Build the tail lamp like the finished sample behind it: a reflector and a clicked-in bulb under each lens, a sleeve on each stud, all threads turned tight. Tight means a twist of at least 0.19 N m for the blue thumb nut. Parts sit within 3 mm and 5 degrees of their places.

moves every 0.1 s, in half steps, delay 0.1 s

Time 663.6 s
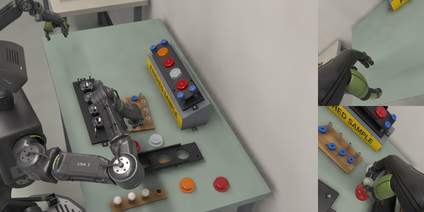C544 R484788525500600499588500547017t515531624i524563625m506563625r490543556l478542551e489749440 L396780652500600500412500452062t515492624i524415625m507415625r490460566l479461560e313771620

R437496583502470501500e506480584
R437496583502470501500
R437496583502470501500
R437496585500470500500
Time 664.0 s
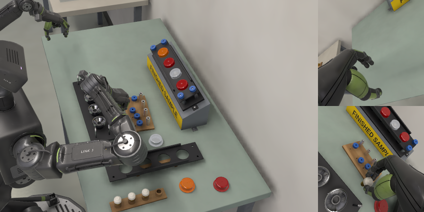C544 R471787544500600500575500566017t515531624i524563625m506563625r490543556l478542551e490745459 L396780652500600500412500452062t515492624i524415625m507415625r490460566l479461560e313771620

R437496585500470500500
R437496585502470501500e483494585
R437496583502470501500e478494581
R437496583502470501500e474498580
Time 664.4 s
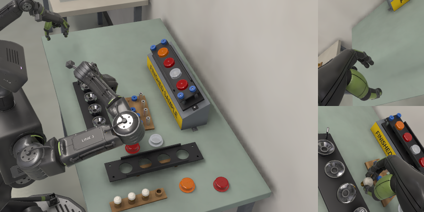C544 R457787563500600499558501581017t515531624i524563625m506563625r490543556l478542551e488744478 L396780652500600500412500452062t515492624i524415625m507415625r490460566l479461560e313771620

R437496583502470501500e470502581
R439496583502470501500e466506577
R440496579502470501500e463508574
R445496571502474501500e462506565
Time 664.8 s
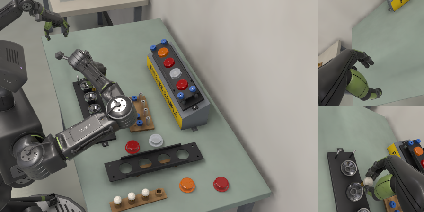C544 R442786584500600499535501594017t515531624i524563625m506563625r490543556l478542551e480744500 L396780652500600500412500452062t515492624i524415625m507415625r490460566l479461560e313771620

R460496552502480501500e469506549
R474496534502486501500e476494530
R489496515
hold
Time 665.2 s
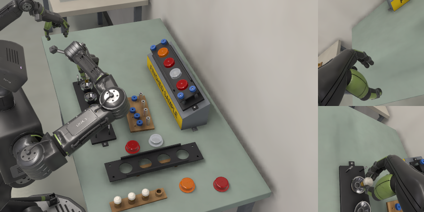C544 R435786593500600499525501597017t515531624i524563625m506563625r490543556l478542551e475744506 L396780652500600500412500452062t515492624i524415625m507415625r490460566l479461560e313771620

hold
hold
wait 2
R499498496
hold
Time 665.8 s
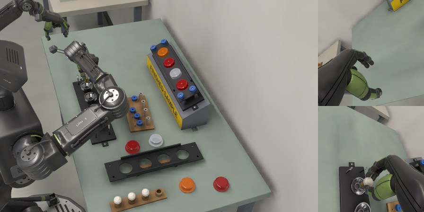C544 R435786593500600500525501597017t515531624i524563625m506563625r490543556l478542551e475744507 L396780652500600500412500452062t515492624i524415625m507415625r490460566l479461560e313771620

R499498496
hold
hold
R499514497501500498500e498494499
R499532496503500497500e497496501
